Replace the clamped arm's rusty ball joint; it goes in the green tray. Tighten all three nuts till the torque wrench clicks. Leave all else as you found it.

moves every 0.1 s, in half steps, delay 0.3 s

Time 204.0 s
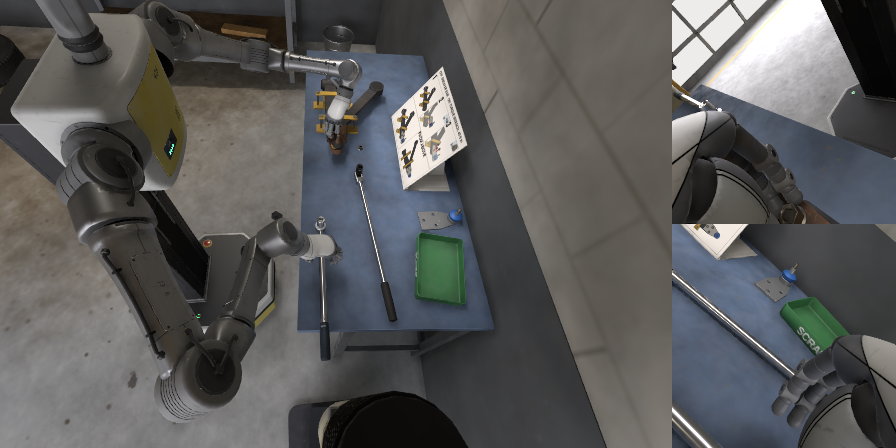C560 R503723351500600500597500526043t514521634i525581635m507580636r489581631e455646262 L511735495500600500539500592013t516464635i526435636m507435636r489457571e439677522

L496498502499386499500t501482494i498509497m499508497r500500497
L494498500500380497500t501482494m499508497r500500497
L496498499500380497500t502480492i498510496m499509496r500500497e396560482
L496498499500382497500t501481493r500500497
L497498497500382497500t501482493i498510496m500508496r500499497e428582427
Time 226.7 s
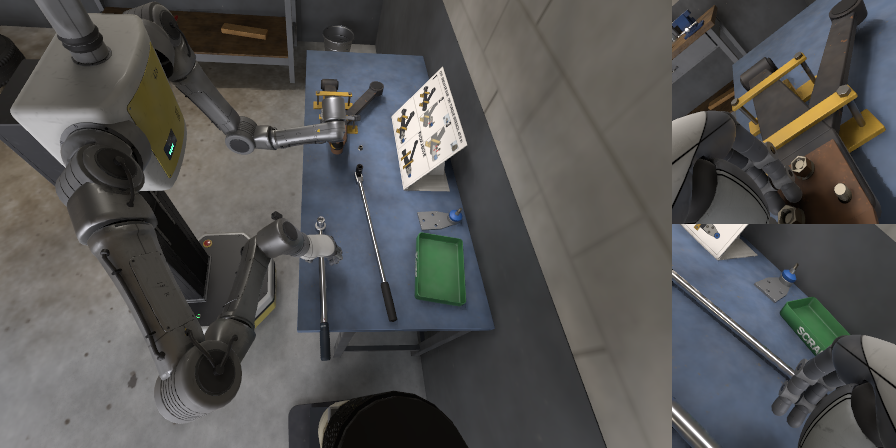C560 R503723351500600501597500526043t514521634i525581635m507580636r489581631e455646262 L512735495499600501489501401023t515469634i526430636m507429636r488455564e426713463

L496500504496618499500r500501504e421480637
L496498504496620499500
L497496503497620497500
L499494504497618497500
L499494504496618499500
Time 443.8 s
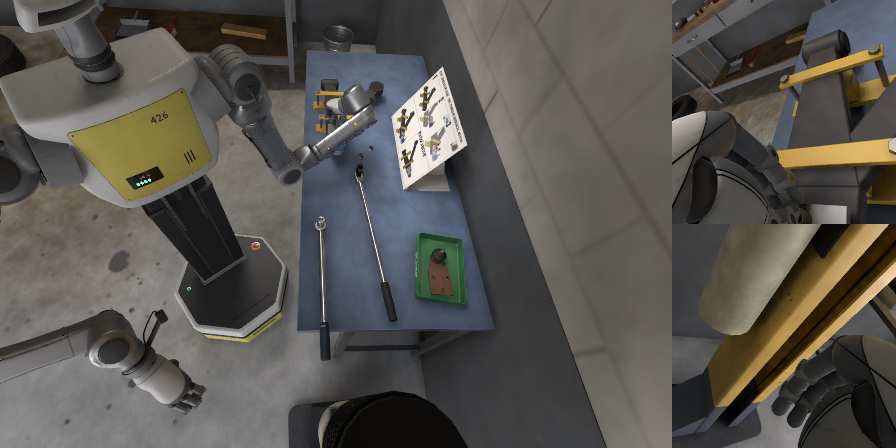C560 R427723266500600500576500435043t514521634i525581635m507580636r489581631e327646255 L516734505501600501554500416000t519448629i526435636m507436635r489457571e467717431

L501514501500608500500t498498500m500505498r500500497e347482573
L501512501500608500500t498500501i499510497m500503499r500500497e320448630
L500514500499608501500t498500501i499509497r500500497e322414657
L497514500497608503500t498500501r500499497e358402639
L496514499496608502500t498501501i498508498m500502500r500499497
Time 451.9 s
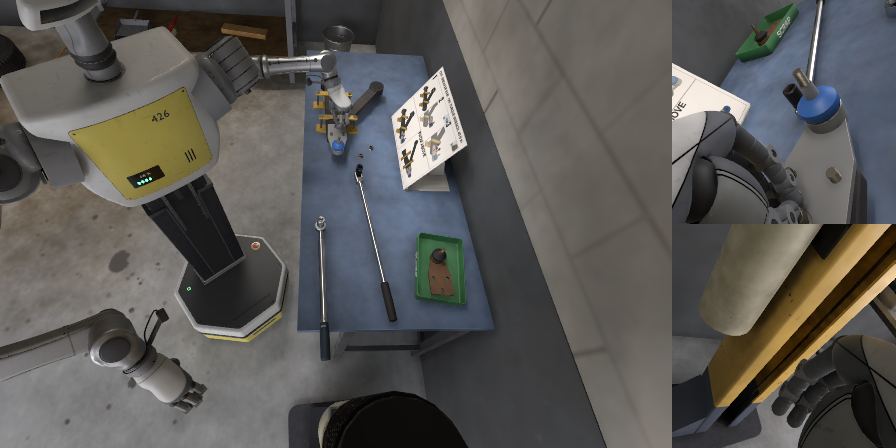C560 R427723266500600500576500435043t514521634i525581635m507580636r489581631e327646255 L518734506501600500435501576000t519447628i525437635m507440635r489455563e422675499

L492516503501568501500t498508504
L492516503501576501500t498509504m500503499
L492514503500554503500t497509504r500500501
Lt497510504i500502500r500501501
hold
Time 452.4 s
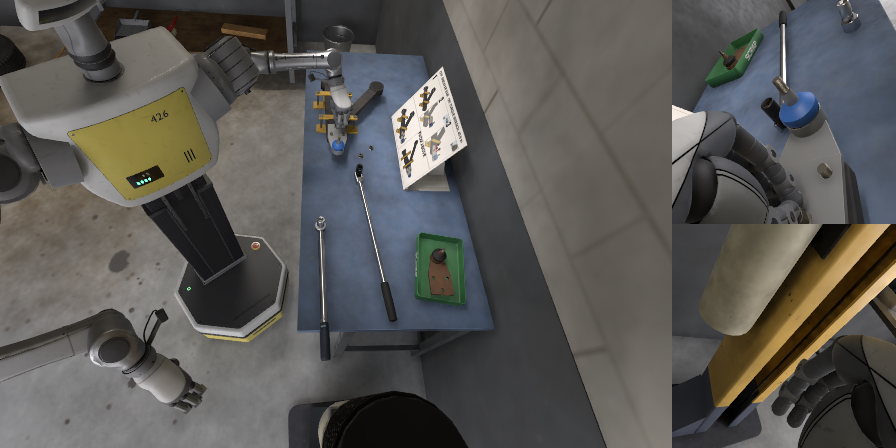C560 R427723266500600500576500435043t514521634i525581635m507580636r489581631e327646255 L518734505501600500466500594000t519447629i525437635m507440635r489454561e433670505

Lr500501502
Lt498508503i500501499m500502499r500500501
Lt499502501i500500499m500501500
L492516506501496501500t500501500i500499500m500499500r500499499
L492514506501488501500r500500499
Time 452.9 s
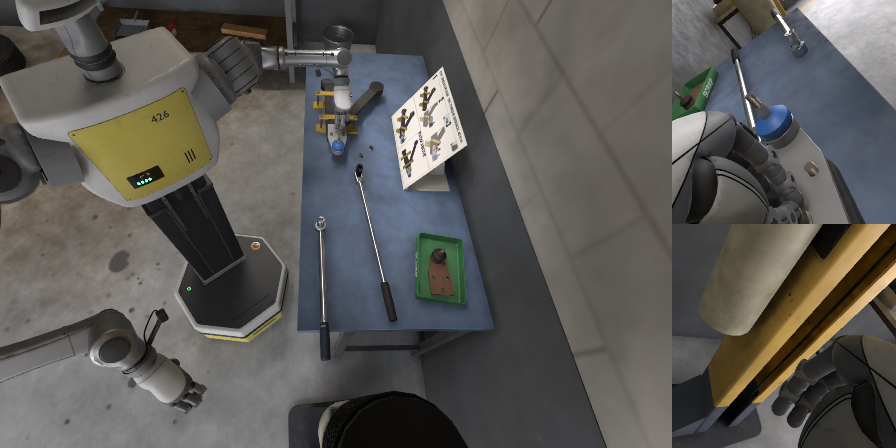C560 R427723266500600500576500435043t514521634i525581635m507580636r489581631e327646255 L518734505501600500482500598000t519448629i526437635m507440635r489455563e436669506

L492514503501474501500i500499501m500499500r500500499
L490514502499442501500t499504502i500499500
L490512502499410501500t499506502i499497499m500498499e415542453
L490512502500392500500t497516505i499493499m500492499r500501503e405554435
L490512499501386501500t495525507i499493500m500490499r500501505e410562421
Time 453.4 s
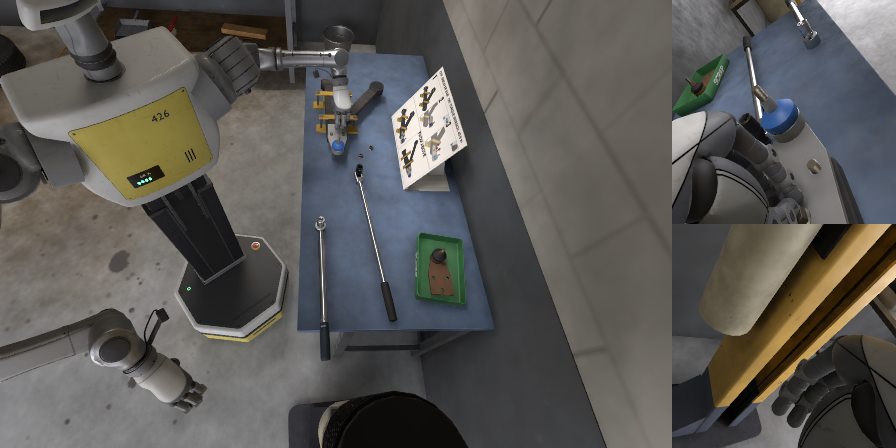C560 R427723266500600500576500435043t514521634i525581635m507580636r489581631e327646255 L517734506500600500462500593000t520446627i526435636m507437636r489454562e430671504

L491512497500386500500t494532508i500495500r500502507e425572405
L491512497500386500500t493537508i501500500m500498500r500501506e450588387
L490512499500386500500t493540508e478600369
L487514499500386500500t492543508i500502500m500502500r500500502e509606360
L484514496500386503500t492543507e529592373
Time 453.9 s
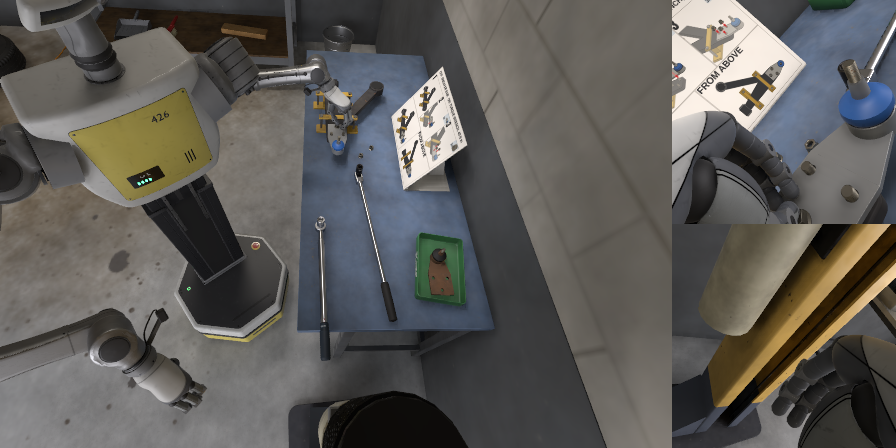C560 R427723266500600500576500435043t514521634i525581635m507580636r489581631e327646255 L518734506500600500402500521007t519451627i525427635m507427635r489456569e412687485

L483516495499386504500t492544506r500500501e530562416
L487516493500386503500t492546506e538544442
L488516492500386503500t492547506e566550436
L490516490499386501500t492548505e599558421
L491516489499386501500t492548505e618554419
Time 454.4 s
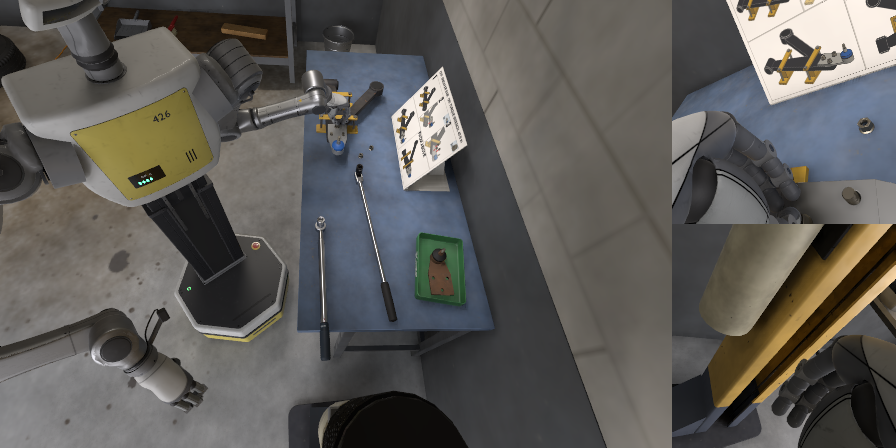C560 R428723267500600500576500435043t514521634i525581635m507580636r489581631e327646255 L518734507500600500428500430008t518453628i525429635m507429635r489456571e419706462

L493518487499386501500e635544418
L495518487499386501500t492547505
L498518487499386501500t492547505e652514429
L502518486500392503500t492547505e662500419
L505520483499430504500e617496434
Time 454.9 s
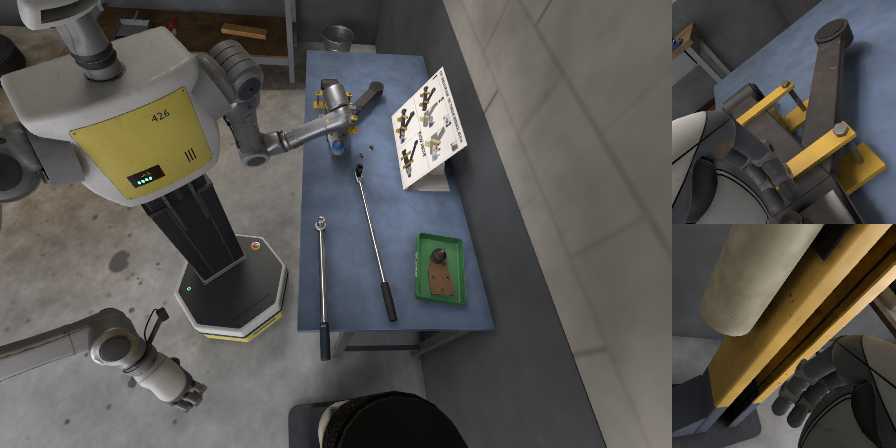C560 R427723267500600500576500435043t514521634i525581635m507580636r489581631e327646255 L516733508502600500519500402012t518457629i525429635m507429635r489456571e449717445

L508520483499472504500
L508520486
hold
hold
L511512486e507500484
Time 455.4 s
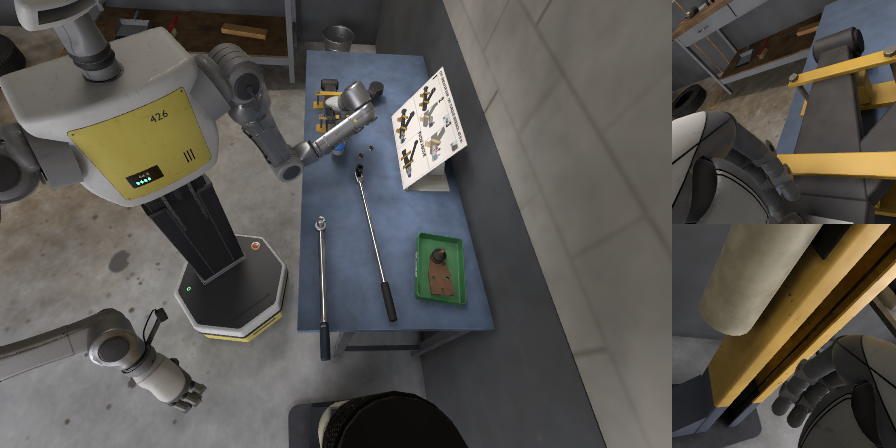C560 R427723266500600500576500435043t514521634i525581635m507580636r489581631e327647255 L515733507501600501565500424012t518458630i525429635m507429635r489456571e471716435

L511504486e515498481
L511496486499500501500e519498480
L508494486e519498480
L510496487e519498480
Lt500498500e516496483
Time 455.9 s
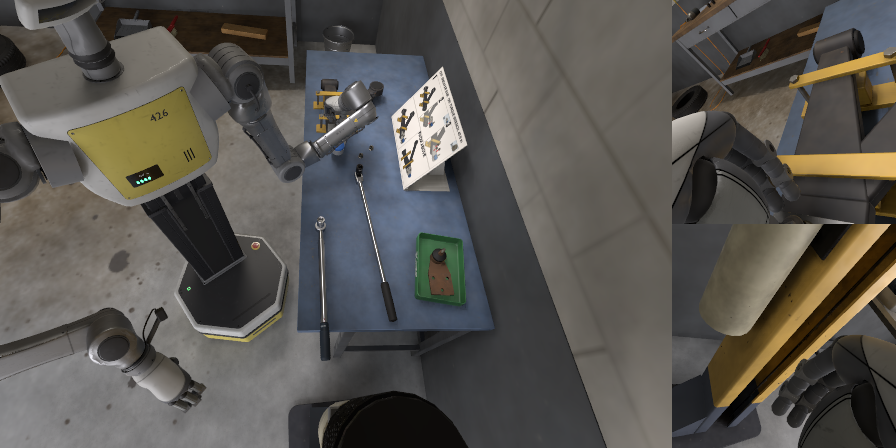C560 R427722267500600500576500435043t514521634i525581635m507580636r489581631e327646255 L515732507500600500565500424015t517460632i525429635m507429635r489456571e474716433

L497502503t504474500
L495508506t505470500e511498483
L494514503e512498478
L497514500t502491499e512498478
L500512500e509498481
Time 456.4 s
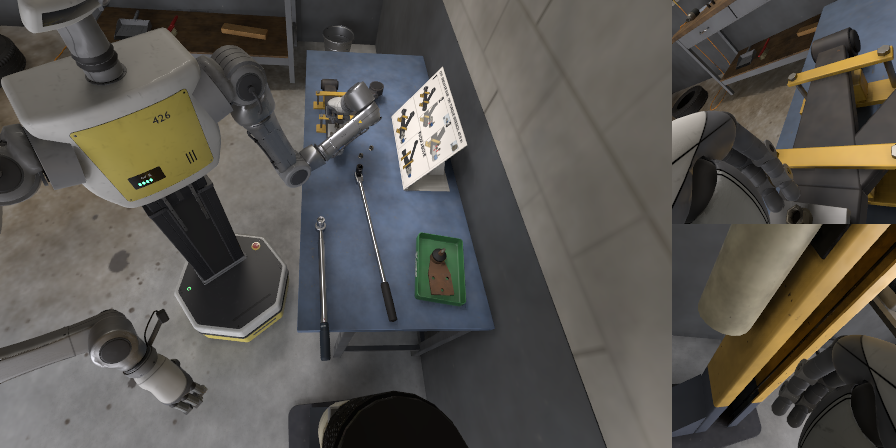C560 R427722266500600500576500435043t514521634i525581635m507580636r489581631e327646255 L517732505500600500565500424033t514478635i525429635m507429635r489456571e477715429

L500508500e509498484
L499504501e507498490
hold
hold
Lm500499501
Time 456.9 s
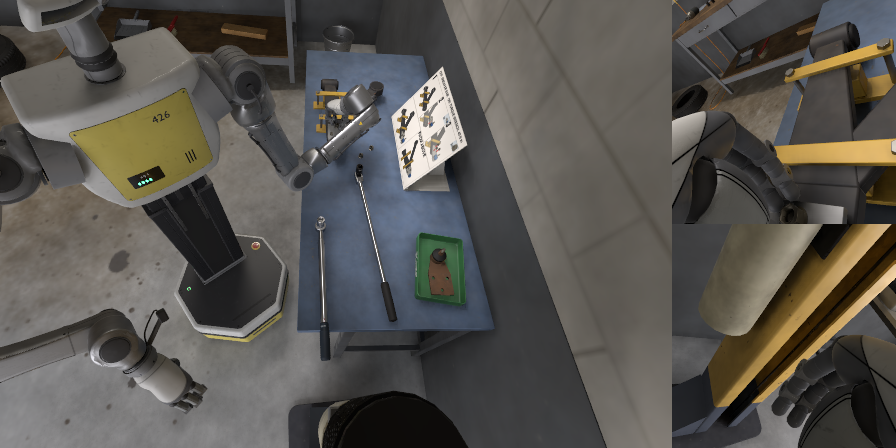C560 R427723266500600500576500435043t514521634i525581635m507580636r489581631e327646255 L517735505500600500565500424024t515469634i525429635m507430635r489456571e480715425

Lt500499500m500500501
Lt501496500i500503501m500504501e504500493
L499502501500502500500t501495500e510498487
Lt501495500i500504500m500505500e511498483
L499502501500504500500t501496500i500506499m500504500e511496483
L499500501500512500500t500494498m500502499e508498477
L497502500500526500500t502482494i499509497m499507497r500500497e496502472
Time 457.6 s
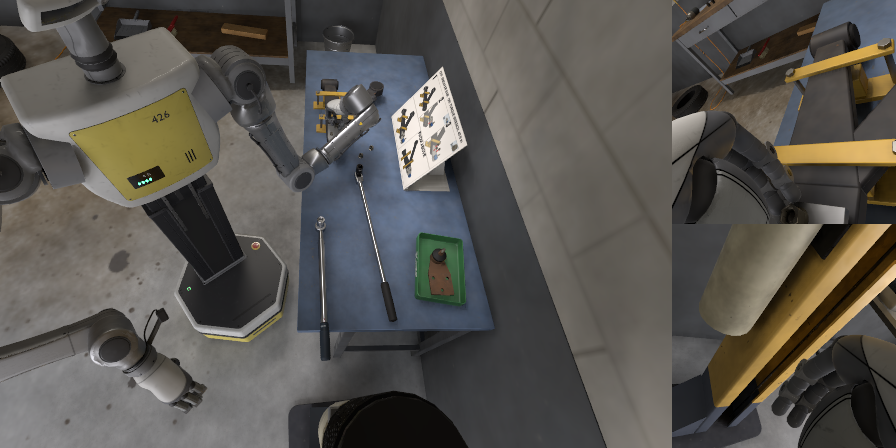C560 R427723266500600500576500435043t514521634i525581635m507580636r489581631e327646255 L517735505500600500564500423017t516466634i525432636m507434635r489456571e481715423

L497502500500560500500t503472488i498514495m499511494
L496500502500594500500t502476490i498512495m499509495r500500497
L494500503499614499500t502480493m500507497r500500497
L496500504499618499500t501481493i497513495r500500497
L497500503499620499500t501481493i497516495m500504499r500500497e404510520
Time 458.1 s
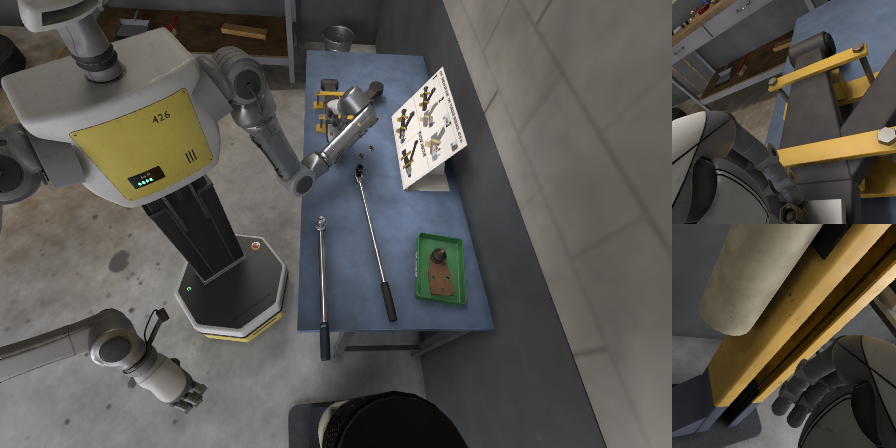C560 R428723266500600500576500435043t514521634i525581635m507580636r489581631e327646255 L517735505499600500539500408009t517461633i526434635m506438634r489456569e473717418

L499502501499620499500t501481493i498515495m500501500r500500497e449502510
L504502498498620496500t501482493i499516495m500502499r500499497e475500521
L508502497498622496500t501485495i500516495m500501500r500499497e472498553
L513500493497622497500t500489496m500500499r500499497e449492592
L512500487496624499500t500492496m500499500r500499498e434482619
